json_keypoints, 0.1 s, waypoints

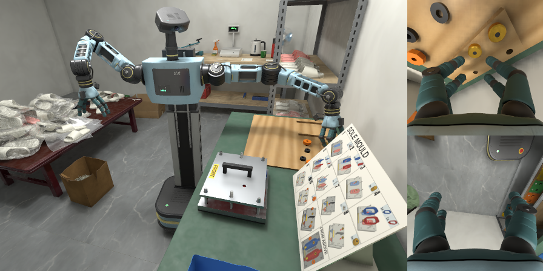R 302 -359 198, 0 0 -100, 0 100 0, 112, tips 19 -66 131, 19 66 131, -19 66 131, -19 -66 131. L 314 782 75, 21 15 -97, -58 81 0, 35, tips 19 26 131, 19 -26 131, -19 -26 131, -19 25 131. Base. Camera 1237 321 603, -87 -12 -48, -12 99 -3
{"right": {"points": [302.5, -359.1, 317.5, 302.1, -425.1, 197.6, 302.3, -293.4, 197.5], "thumb": [18.6, -65.8, 131.2], "index": [18.6, 65.7, 131.2], "middle": [-18.6, 65.7, 131.2], "ring": [-18.6, -65.7, 131.2]}, "left": {"points": [288.6, 764.0, 190.8, 297.6, 804.4, 74.8, 329.8, 759.6, 74.9], "thumb": [18.8, 25.7, 131.3], "index": [18.6, -25.6, 131.2], "middle": [-18.6, -25.5, 131.1], "ring": [-18.6, 25.5, 130.9]}, "base": [0.0, 0.0, 0.000]}

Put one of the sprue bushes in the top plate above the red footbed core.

{"right": {"points": [302.2, -359.3, 317.5, 301.9, -425.2, 197.5, 302.2, -293.5, 197.5]}, "left": {"points": [290.9, 762.3, 188.8, 299.8, 802.7, 72.9, 332.0, 757.8, 72.9], "thumb": [18.8, 26.6, 130.4], "index": [18.6, -25.4, 131.3], "middle": [-18.6, -25.4, 131.2], "ring": [-18.6, 25.8, 130.7]}, "base": [0.0, 0.2, 0.000]}
